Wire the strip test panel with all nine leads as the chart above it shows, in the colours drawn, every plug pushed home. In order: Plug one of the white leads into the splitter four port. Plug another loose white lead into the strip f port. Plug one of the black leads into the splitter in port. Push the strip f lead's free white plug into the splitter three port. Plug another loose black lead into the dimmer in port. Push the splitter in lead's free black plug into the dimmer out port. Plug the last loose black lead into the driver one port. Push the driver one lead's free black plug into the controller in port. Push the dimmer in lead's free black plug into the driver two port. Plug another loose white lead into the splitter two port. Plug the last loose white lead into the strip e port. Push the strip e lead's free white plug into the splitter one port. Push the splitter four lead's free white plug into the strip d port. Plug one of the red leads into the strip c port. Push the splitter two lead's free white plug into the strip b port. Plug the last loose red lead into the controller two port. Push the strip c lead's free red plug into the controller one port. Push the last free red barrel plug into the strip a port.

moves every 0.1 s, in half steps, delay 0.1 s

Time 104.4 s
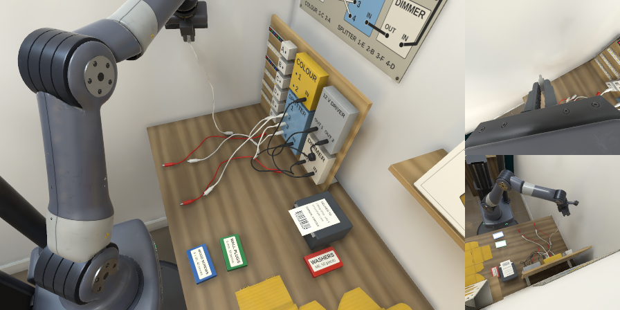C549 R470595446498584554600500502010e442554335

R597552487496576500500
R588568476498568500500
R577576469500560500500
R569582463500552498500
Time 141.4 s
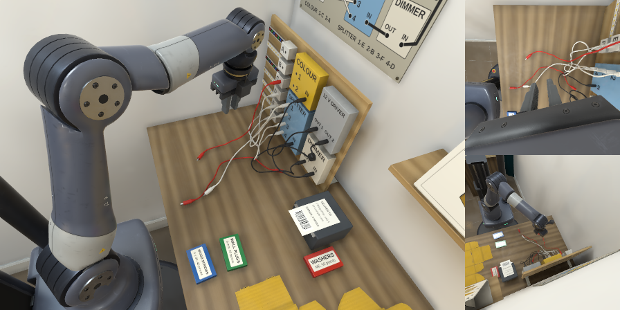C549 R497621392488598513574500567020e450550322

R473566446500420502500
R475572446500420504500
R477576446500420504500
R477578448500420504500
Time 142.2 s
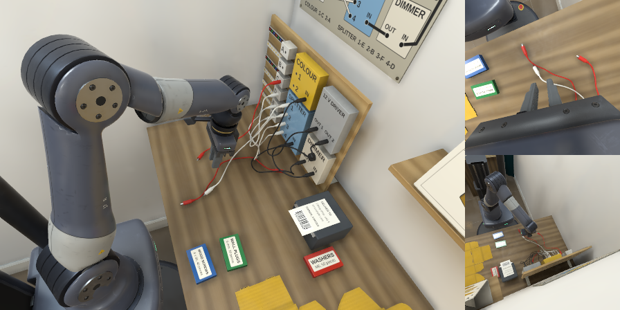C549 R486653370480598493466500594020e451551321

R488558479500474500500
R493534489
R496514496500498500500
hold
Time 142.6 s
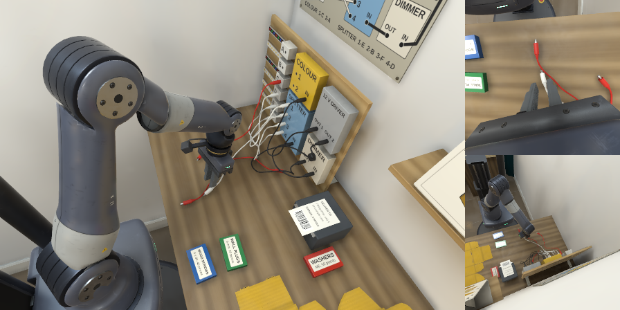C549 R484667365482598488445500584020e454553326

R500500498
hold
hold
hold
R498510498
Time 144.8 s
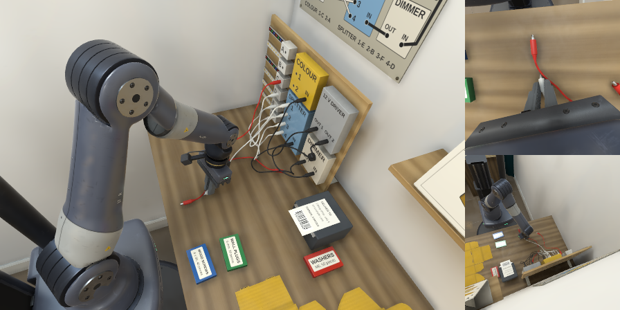C549 R483676365482598489446500584010e457556329

R515434515500510502500
R516428525500530504500
R512434537499556506500
R508442543497574508500
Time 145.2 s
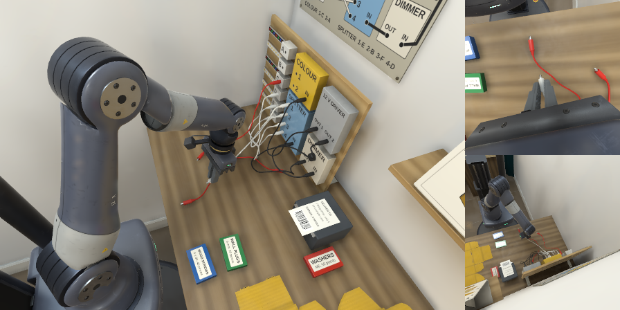C549 R486663368480598491455499589010e454553325

R504450546499582508500
R504454546501582508500
R506452546501582510500
R508452545503584510500
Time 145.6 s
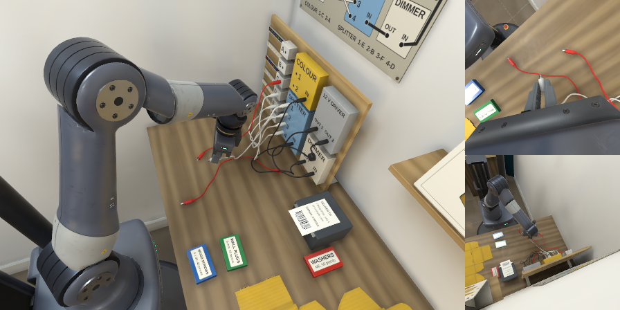C549 R487652378473596504511499599010e454552324

R512452545505584508500
R514452547507582507500
R519454548509582507500
R523454548509582505500
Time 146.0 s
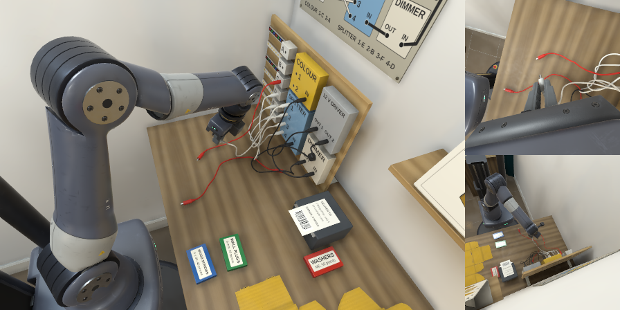C549 R490642389474594523567500574010e452551320

R527452548508582503500
R533452549510582503500
R537454549510582501500
R541452552510582499500
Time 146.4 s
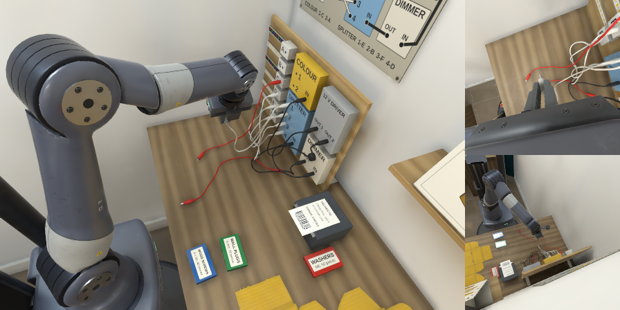C549 R496632400491591540597500522010e448549318

R543452552510582499500
R545452552512584497500
R547452552510582495500
R549450552510582495500
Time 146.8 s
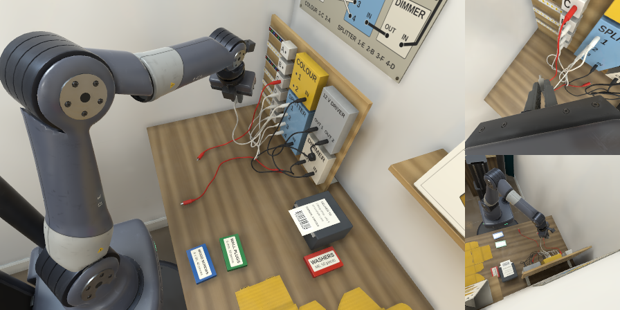C549 R506620413522588543589499455010e446550322

R551454551510582495500
R561458552507580493500
R575470553505570491500
R576482543503552494500
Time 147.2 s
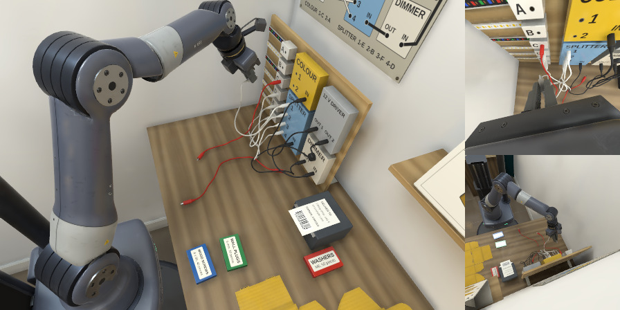C549 R516612423544585529555500417010e449555333

R561496526504526496500
R537500511502508498500
R514500503502502500500
hold
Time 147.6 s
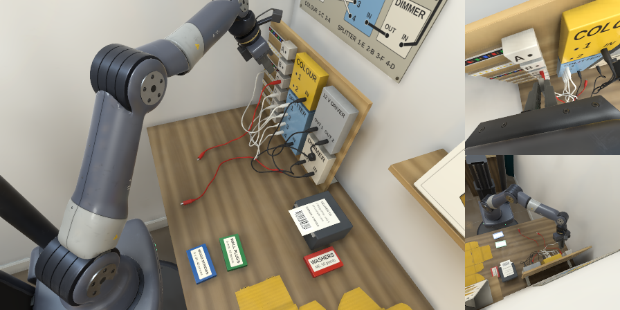C549 R529610430553583518533500406010e456566346

R500498498
hold
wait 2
R506498499
R512496503
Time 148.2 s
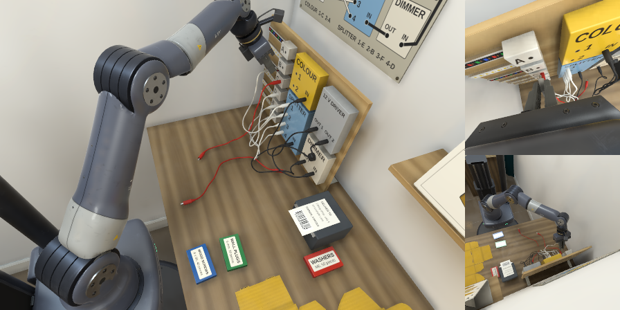C549 R530611431552583519533500406010e457566347

R516498502
R514498503
R512498503
R512496501
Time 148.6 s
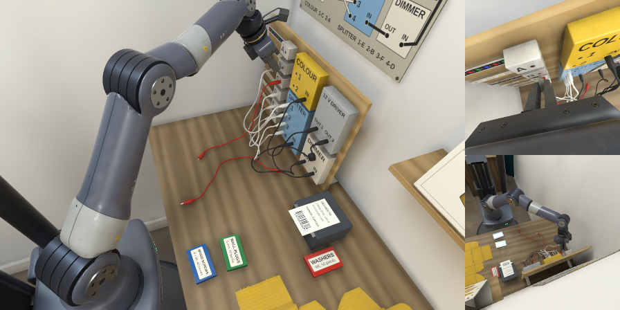C549 R533610432552583519533500406010e459569348

R514498501
R518500502
R522500504
R525502506
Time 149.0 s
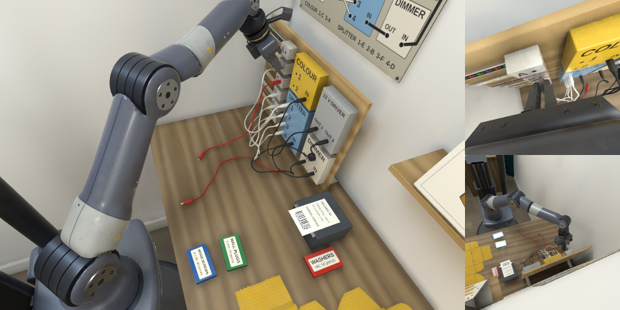C549 R535610432551584518533500406010e461571350

R525504506
R518506504
R506502499
R498498496
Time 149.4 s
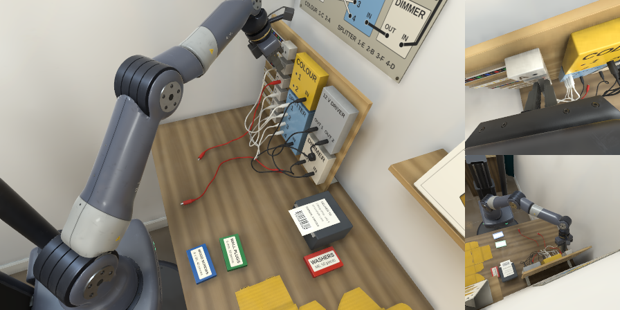C549 R536610433551584518533500406010e462573352

R495498494
R495496494
hold
hold
R497496494500502500510
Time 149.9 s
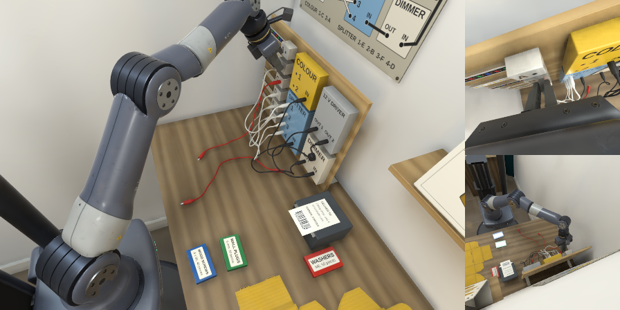C549 R536610433552583519533501406010e461571350

hold
hold
hold
R492490497
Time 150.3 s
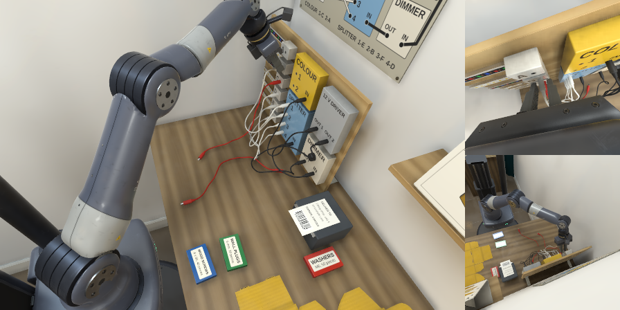C549 R535610432552583519533501405020e461571350

R479474492500498500500
R462468478498484502500
R444482459498462502500
R432504442498442502500
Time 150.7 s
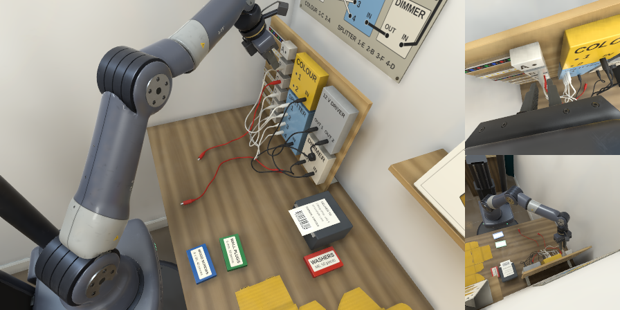C549 R530606430550584522541500409020e458567346

R427530435496428504500
R427550431496420504500
R429556428494418505500
R431556428494418505500
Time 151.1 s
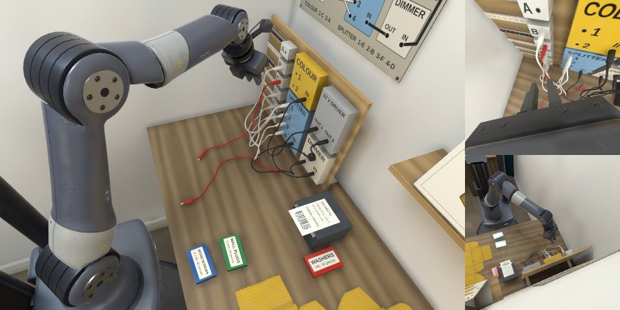C549 R513615414527585545586500449020e447550322

R431556428494416503500
R433556430496416502500
R437556432496416502500
R441556431496414500500
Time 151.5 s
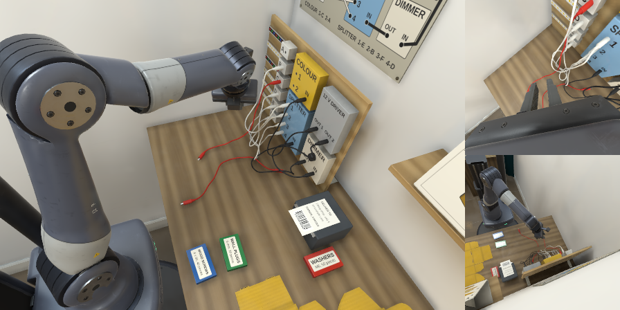C549 R500626401499586550600500501020e445547315

R447554433498416500500
R452554434500418502500
R456554434500416502500
R460554436502416502500
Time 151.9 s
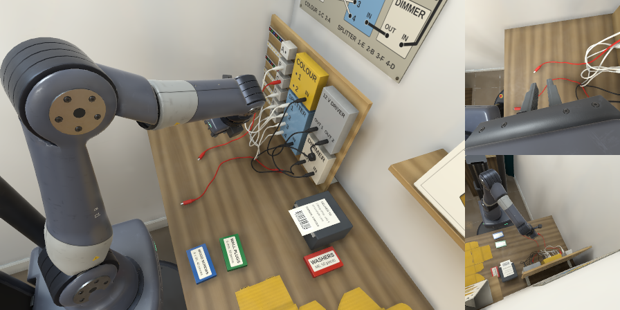C549 R489637387470586541581500559020e449548314

R464556435502414504500
R468554435503416506500
R472552436501416506500
R472554436501416506500
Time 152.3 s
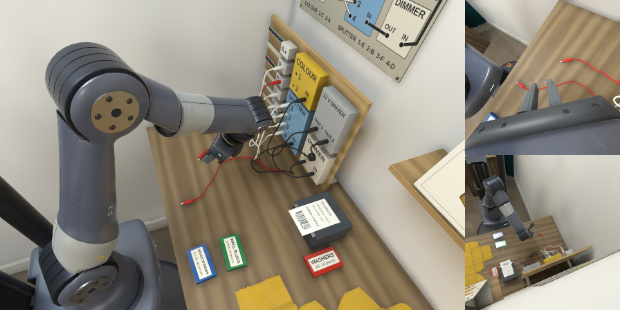C549 R482649373449585516531500595020e457552319

R472556438501418506500
R466564441499428506500
R457576448498442504500
R458572462500464502500
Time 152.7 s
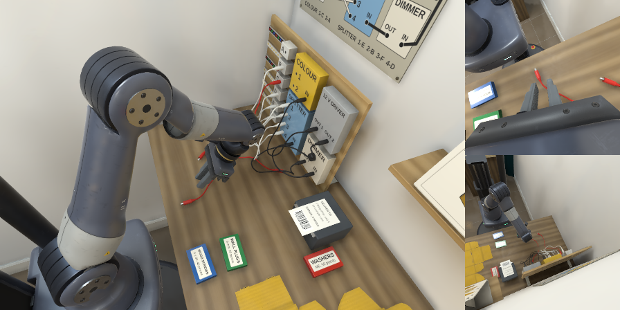C549 R475663360445582485475500597020e462557326

R461562474
R470550485
R479536492
R489522495
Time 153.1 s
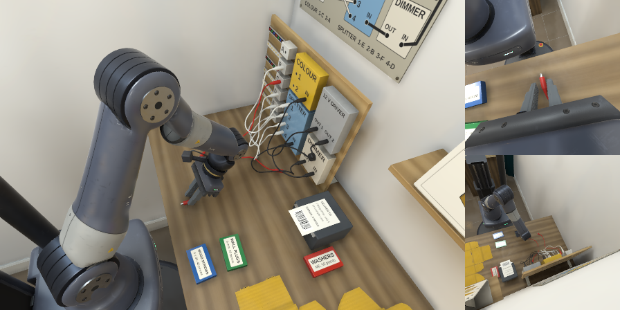C549 R468676356446582479464500593020e464560332

R496510496
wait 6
R500500500
hold
hold
R500500500500500500480
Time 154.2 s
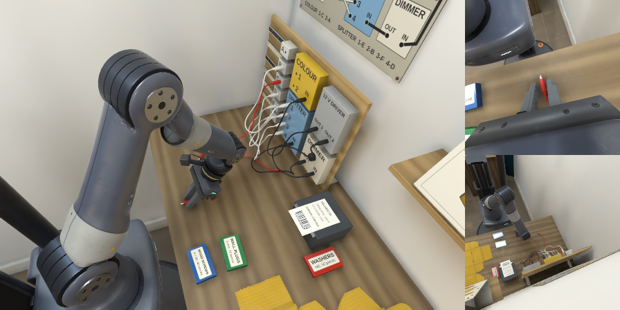C549 R467678355446582480464500593020e465561333

hold
hold
hold
R494492497
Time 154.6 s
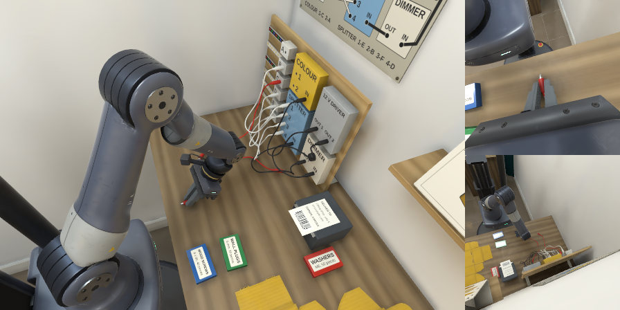C549 R467678356446582480464500593010e465561333

R485474493
R469454495500508498500
R450442499502518498500
R432438504502530498500
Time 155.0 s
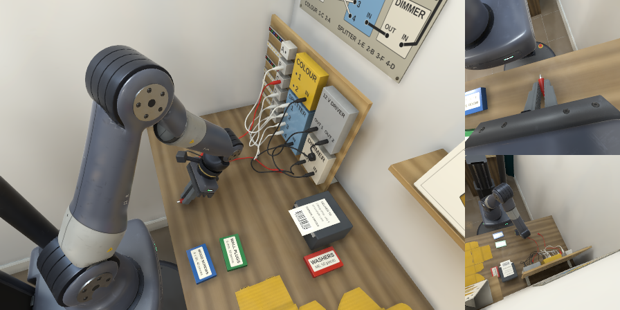C549 R464673355446582481467500594010e460557330

R417442510502540496500
R407446513500548496500
R405448515500550496500
R407450515502550496500
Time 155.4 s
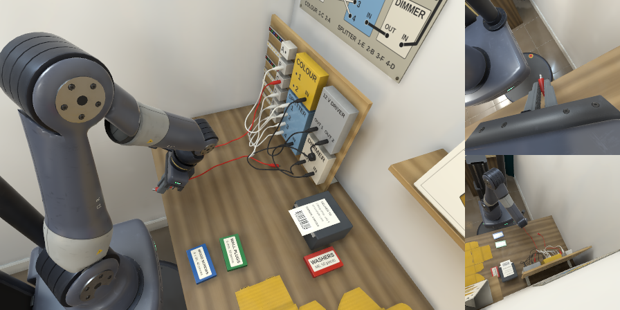C549 R446661357446584497494500600010e444547316

R407450515502552496500
R409444517499556494500
R415440518497558494500
R423438517500560496500
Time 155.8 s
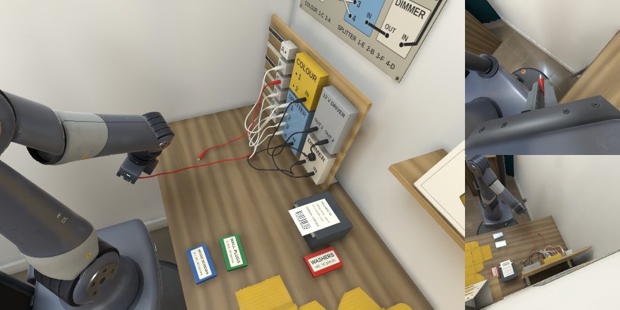C549 R426650360453587516533500595010e427543294

R441440516500558498500
R455440514498558498500
R473436515498562496500
R491432513498566496500
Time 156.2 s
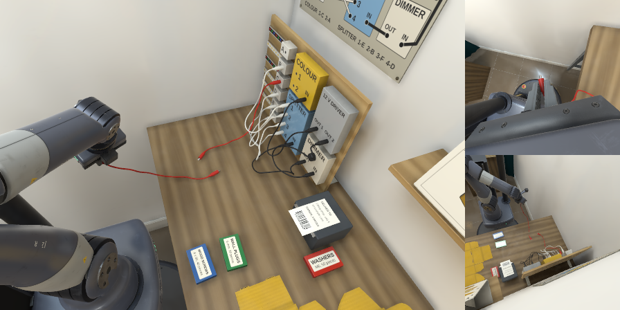C549 R413637363467588533570500572010e424546270

R519430514496572498500
R550432517496576500500
R577438523498576500500
R595452527500570500500
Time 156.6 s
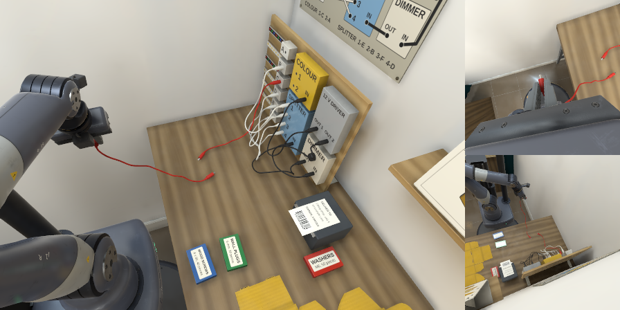C549 R416622366488590542596500527010e429549260

R606466532500560500500
R608476536502554500500
R608484540504550500500
R606490540504544498500
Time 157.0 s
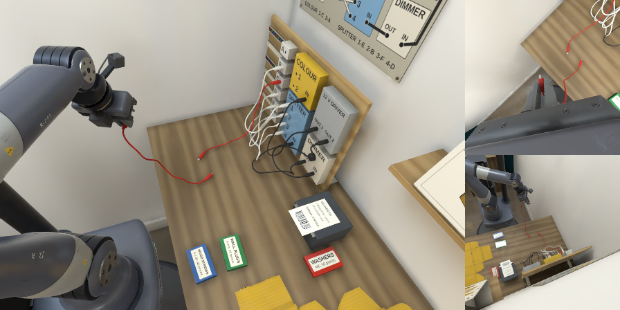C549 R437614373508590543598500481010e423547266

R610494540504542498500
R608496540504538498500
R606498540504536498500
R606500540504536496500
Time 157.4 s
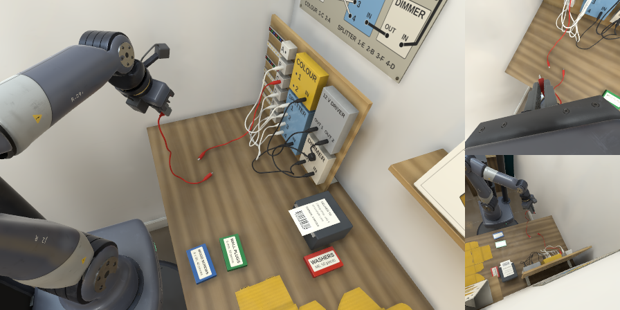C549 R460612382522589541588500452010e422544280

R604502540504534496500
R606502540504532496500
R606502540504532496500
R604502540506532495500
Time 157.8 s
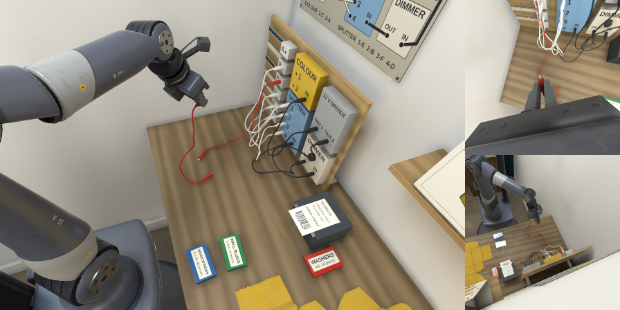C549 R483611392534587535572500431010e428543296

R604504540504532496500
R604504540504532496500
R604504538504532496500
R604504538504530496500
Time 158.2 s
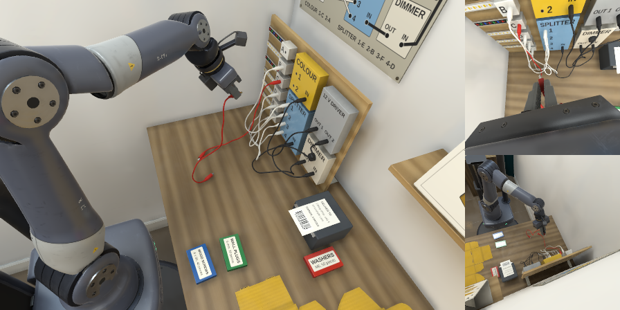C549 R505612401544585528554500416010e437546313

R602506537502526496500
R600510537502520496500
R585510528502514496500
R562510518
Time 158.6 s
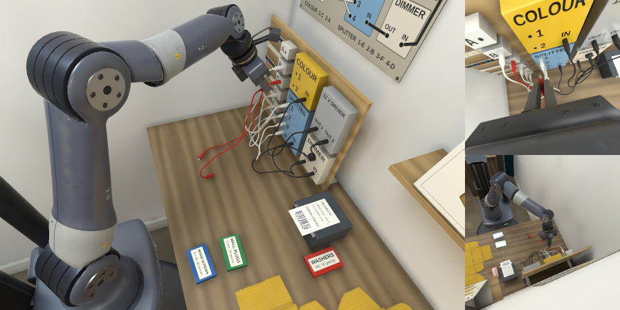C549 R527613410551584520536500407010e450553329

R535504511
R514500503500500500500
hold
R500498498
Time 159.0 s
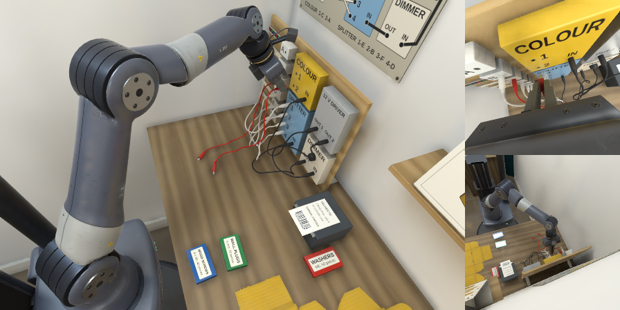C549 R536614413552583518533500406010e456558334

hold
hold
hold
hold
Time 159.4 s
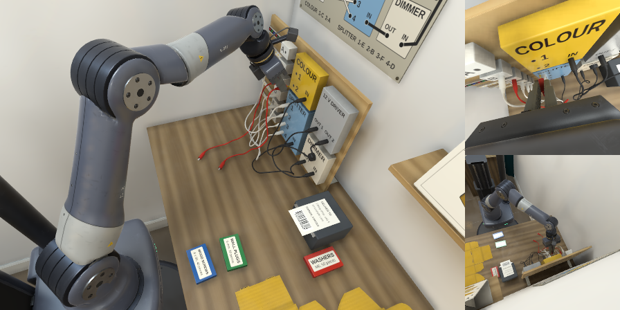C549 R536614413552583518533500406010e456558335

hold
R497498494
hold
hold
hold
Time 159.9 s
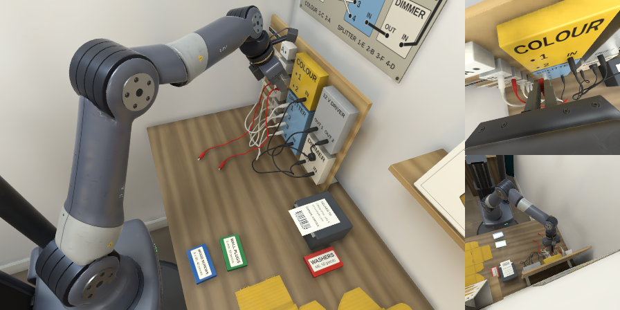C549 R536614413552583518533500406010e456558334

hold
R506498499502500498500
R512498503504502498500
R514498503
R514498503
R514498503
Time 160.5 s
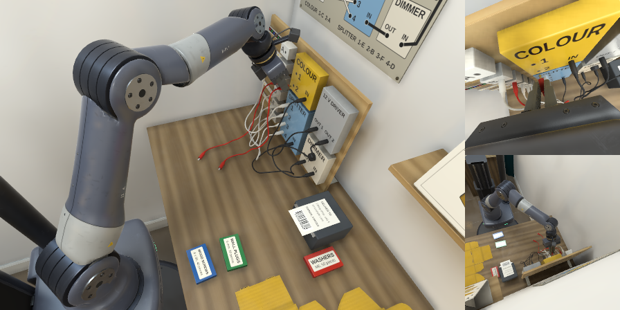C549 R538614413553583519532501405010e457559335

R512498503
R514498503
R516498502
R520500504
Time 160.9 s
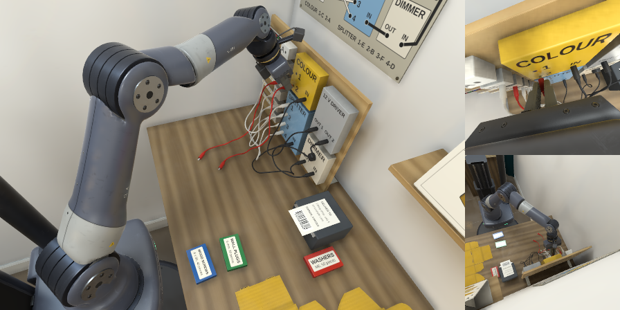C549 R541614414553583519532501405010e459560337

R525500506
R520502504
R516504502
R506500499
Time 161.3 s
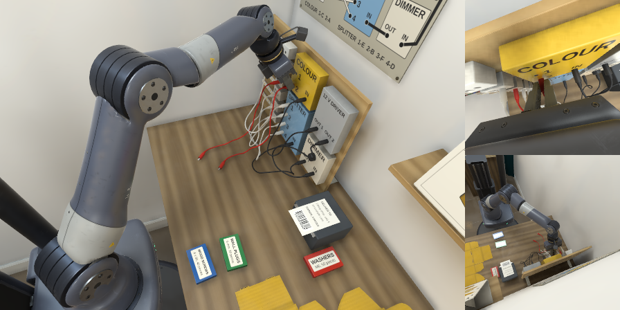C549 R542614415552584518532501405010e460562338

R496496496
R493496495
hold
hold
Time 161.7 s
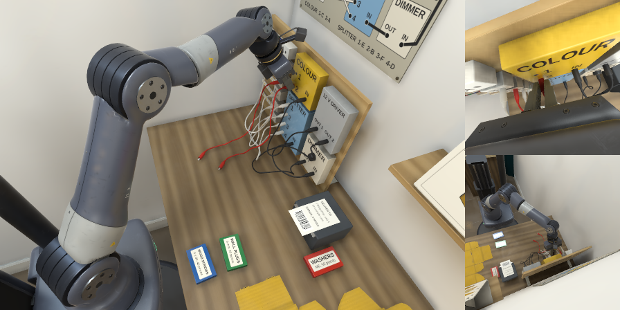C549 R542615415553582519532501405010e459561337

R495496494500500500514
hold
hold
hold
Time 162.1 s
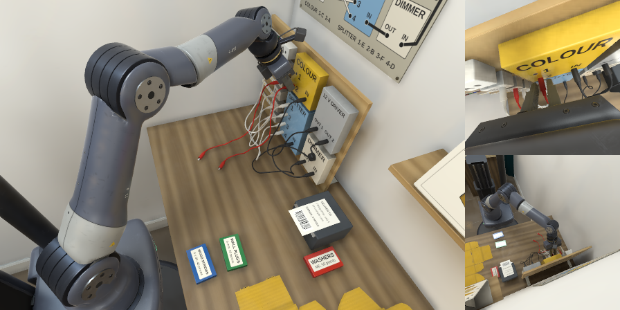C549 R542614415553582519533501405023e459560336

R498496496
R487480493
R471468489500504500500
R444468483498518504500
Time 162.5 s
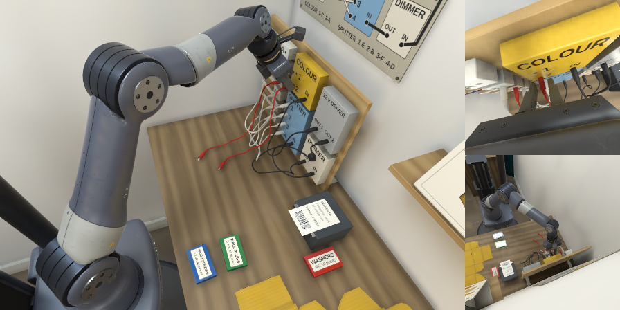C549 R541613414553582519532501405024e458560336

R422478481499534508500
R406502481499548512500
R396522480499560514500
R392536480500568516500
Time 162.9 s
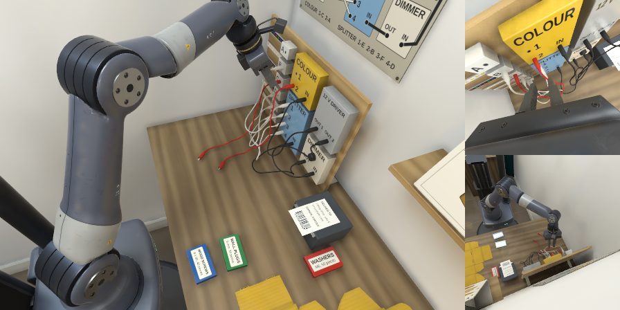C549 R525609411552585507510502401024e451557335

R392540480502570516500
R396548484503572514500
R398560488505576510500
R411572492502578504500
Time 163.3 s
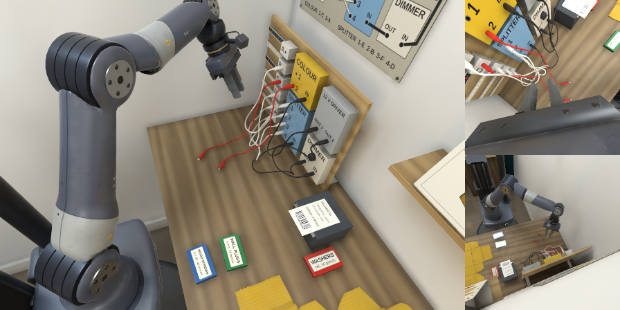C549 R502618407539590484460501409024e446558340

R421580497498582500500
R438588504494580497500
R452596507489578495500
R463602510485578495500
